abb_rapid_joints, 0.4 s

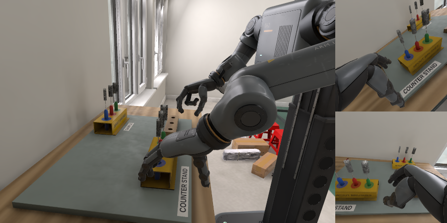R joints 21 19 -69 121 -21 -95 114, 439 64 159, 30 41 -86, 85 -52 5, 42, tips 17 18 124, 26 76 125, 6 76 124, -13 40 67. L joints 18 93 -42 110 100 -26 -7, 522 376 117, -2 -17 -99, -92 40 -5, 96, tips 17 13 122, 30 -110 122, 6 -106 126, -19 -115 118. Torso joints 730. Base. Camera 593 757 390, -10 -94 -32, -99 10 4
T_ROB_R: MoveAbsJ [21.0,19.3,-68.9,120.6,-21.3,-95.0,113.8], vmax, fine, tool0;
T_ROB_R: g_MoveTo 41.5;
T_ROB_R: Set_thumb [16.7,17.8,123.6];
T_ROB_R: Set_index [26.1,75.7,125.0];
T_ROB_R: Set_middle [5.6,75.9,124.4];
T_ROB_R: Set_ring [-13.1,40.5,66.8];
T_ROB_L: MoveAbsJ [17.6,92.8,-41.6,109.8,99.7,-26.0,-7.2], vmax, fine, tool0;
T_ROB_L: g_MoveTo 96.0;
T_ROB_L: Set_thumb [17.2,12.6,121.8];
T_ROB_L: Set_index [29.5,-110.3,121.7];
T_ROB_L: Set_middle [5.6,-106.2,125.8];
T_ROB_L: Set_ring [-18.8,-114.9,118.4];
Set_torso [729.7];
Set_base [0.0,0.0,0.0];

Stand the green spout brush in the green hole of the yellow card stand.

T_ROB_R: MoveAbsJ [20.8,19.3,-69.0,121.1,-21.5,-95.6,113.6], vmax, fine, tool0;
T_ROB_R: g_MoveTo 41.9;
T_ROB_R: Set_thumb [16.8,17.1,123.5];
T_ROB_R: Set_index [25.7,75.8,125.0];
T_ROB_R: Set_middle [5.6,76.0,124.4];
T_ROB_R: Set_ring [-13.2,40.2,66.1];
T_ROB_L: MoveAbsJ [17.6,92.8,-41.7,109.9,99.6,-25.9,-7.1], vmax, fine, tool0;
T_ROB_L: Set_thumb [17.3,12.7,121.8];
T_ROB_L: Set_index [29.8,-114.2,119.4];
T_ROB_L: Set_middle [5.6,-106.8,125.4];
T_ROB_L: Set_ring [-19.0,-115.0,118.4];
